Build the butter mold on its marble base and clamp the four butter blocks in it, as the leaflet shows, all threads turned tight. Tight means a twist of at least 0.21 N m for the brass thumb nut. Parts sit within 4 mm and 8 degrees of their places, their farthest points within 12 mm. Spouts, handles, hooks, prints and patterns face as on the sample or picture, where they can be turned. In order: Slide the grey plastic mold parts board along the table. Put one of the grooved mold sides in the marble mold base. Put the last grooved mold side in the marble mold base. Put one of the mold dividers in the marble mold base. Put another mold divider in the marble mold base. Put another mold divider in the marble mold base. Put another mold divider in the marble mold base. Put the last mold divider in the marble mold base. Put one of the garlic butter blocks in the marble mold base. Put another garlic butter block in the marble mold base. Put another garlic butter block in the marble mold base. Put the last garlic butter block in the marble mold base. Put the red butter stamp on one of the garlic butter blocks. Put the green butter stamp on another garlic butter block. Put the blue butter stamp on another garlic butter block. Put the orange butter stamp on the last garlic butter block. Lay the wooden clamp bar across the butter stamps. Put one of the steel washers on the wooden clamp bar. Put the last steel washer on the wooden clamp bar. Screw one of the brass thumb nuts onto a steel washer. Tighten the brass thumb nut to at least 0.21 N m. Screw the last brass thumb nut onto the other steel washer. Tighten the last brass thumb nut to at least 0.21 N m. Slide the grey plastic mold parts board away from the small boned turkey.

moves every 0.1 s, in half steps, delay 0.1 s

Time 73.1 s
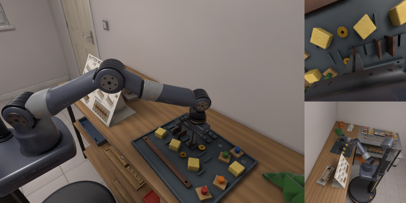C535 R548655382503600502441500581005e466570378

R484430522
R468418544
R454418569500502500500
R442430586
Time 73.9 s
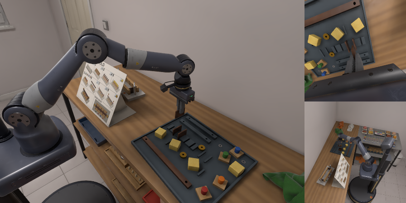C535 R531629408503600501443501582005e450547389

R430480603502502501500
R430486603502504501500
R431488606
R431490606
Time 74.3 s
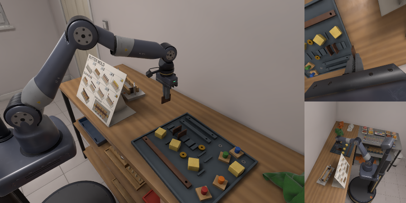C535 R516625431504600501444501583005e440539399

R428492607502502501500
R429492605
R430492603500502500500
R429494605
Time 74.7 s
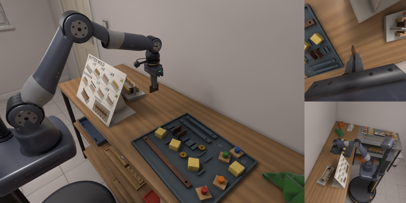C535 R499623457504600502446501584005e431537411

R429498605500502500500
R431502606502502501500
R431506606502502501500
R432510602
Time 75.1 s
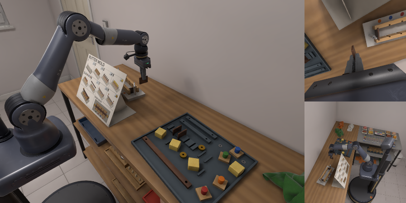C535 R486623478504600501447501585005e427539420

R432516602500502500500
R433528600
R439542589502502501500
R451556572
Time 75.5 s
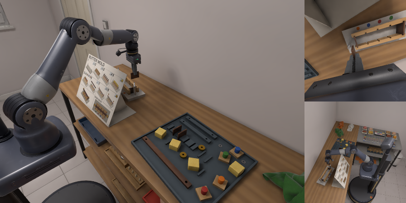C535 R471627500504600501448502586005e422547433

R467556548
R484546522
R496528505
hold
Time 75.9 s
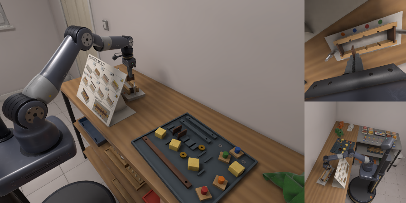C535 R463639512504600501449501586005e420556441

hold
R499498497
R499498497
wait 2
R502498494
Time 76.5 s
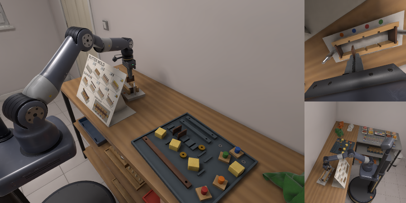C535 R463640512504600502449500586005e421556442

hold
R502498494
hold
hold
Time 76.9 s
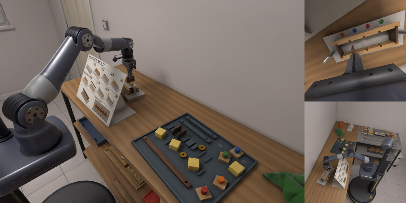C535 R463640512504600502449500586005e421556441

B500501500
B500509500
B500523500
B500537500
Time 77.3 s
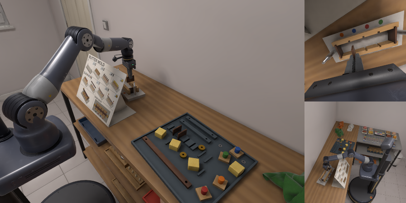C535 R462640513503600502449500586005e420556442

R495498503 B499545500
B499543500
B500532500
B500515500
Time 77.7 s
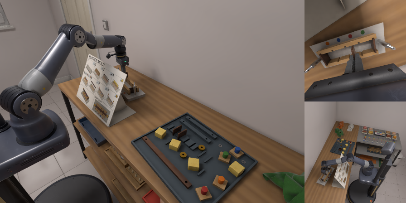C535 R449640528504600501449501586005e408556455

hold
hold
hold
hold
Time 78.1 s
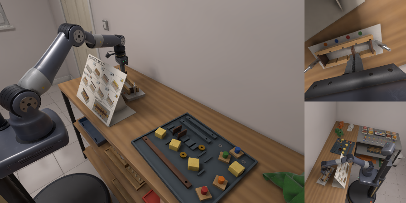C535 R449640528504600502449500586005e406556458

hold
hold
hold
R499500504
R497504509
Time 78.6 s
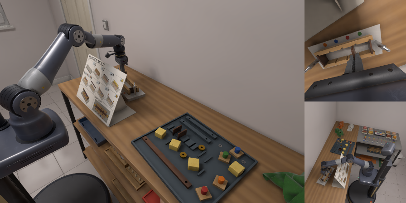C535 R448640529504600502449501586005e405556458

R497510509
R497512503
R500506500
R501500498
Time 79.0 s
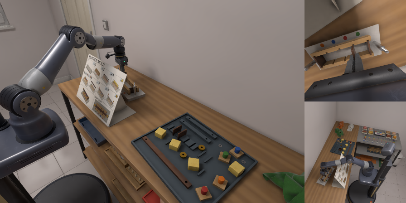C535 R448642531504600501449501586005e406559460

hold
hold
R499500497
R499502497
R499506496
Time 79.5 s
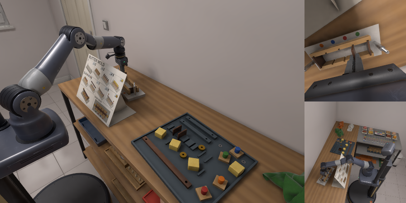C535 R448643531504600502449500586005e406559460

R499508496
R499508497
R501508498
R501508498
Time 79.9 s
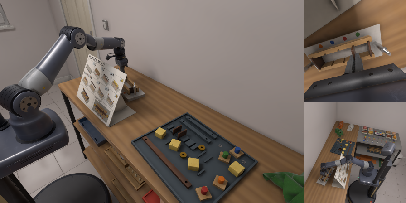C535 R448645531504600502449501586005e406559460

R501508496
R499508496
R499510497
R499510497
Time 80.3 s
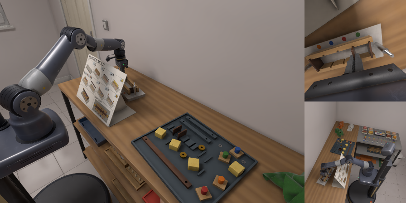C535 R448647531504600502449500586005e406560460

R501508498
R501506496
R501508496
R499510497
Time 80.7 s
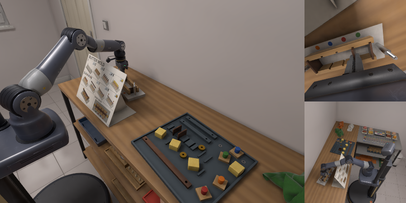C535 R448649531504600502449500586005e406561461

R499510497
R499508497
R501508496
R501508496
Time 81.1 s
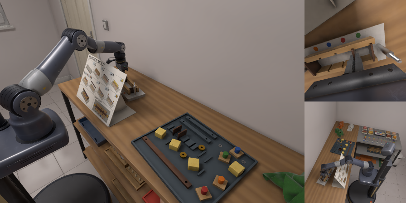C535 R448652531504600502449500586005e407562461

R501508498
R499506497
hold
hold
R499500496500500500511
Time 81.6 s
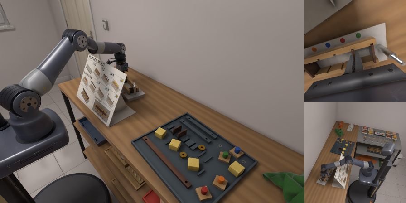C535 R448653531504600502449500586005e407563462

hold
hold
R501498498
R501488498
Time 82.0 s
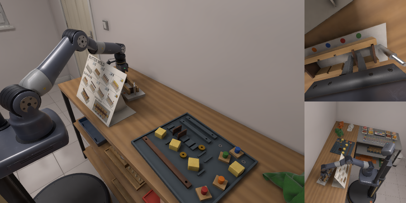C535 R448654530504600501449501586016e407563462

R501470498
R503444492
R508420484
R519406468
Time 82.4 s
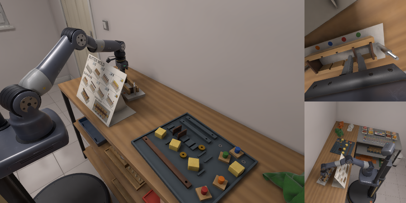C535 R448646530504600502449501586016e406558459

R532402448500498500500
R546412427499498502500
R555432413499498502500
R564452403
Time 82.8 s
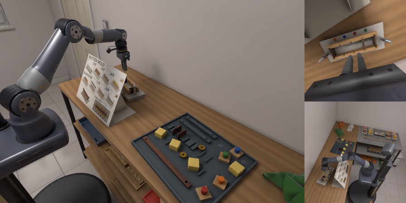C535 R456626518503600502448500585016e408546448

R566468398500498500500
R567482396499498502500
R567490394497498501500
R567498394
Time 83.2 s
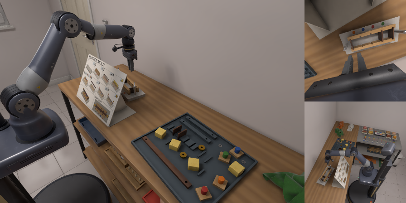C535 R469620499502600502447500585016e411540438

R567504396500498500500
R569510394500498500500
R569512394
R566514398498498499500
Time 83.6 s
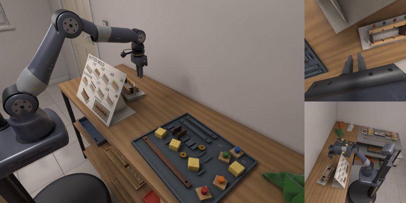C535 R484622476502600501445500584016e418538428

R567516394
R566516398499498502500
R566518398499498502500
R566520398498498499500
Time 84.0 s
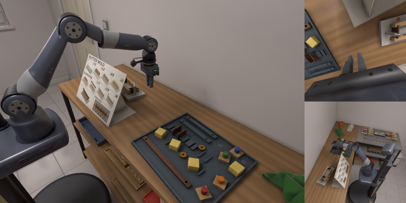C535 R499625453501600501444500583016e426541419

R564522397498498499500
R566524398
R566528398500498500500
R563534399
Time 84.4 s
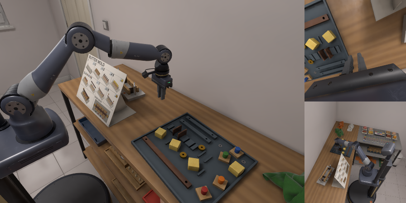C535 R514630431500600500443500582016e436548410

R562542403498498499500
R555550413
R545558429
R529556453
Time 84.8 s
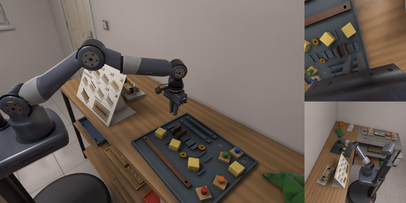C535 R529641408500600500442500581016e448566399

R512546477
R503526492
R499510497
hold
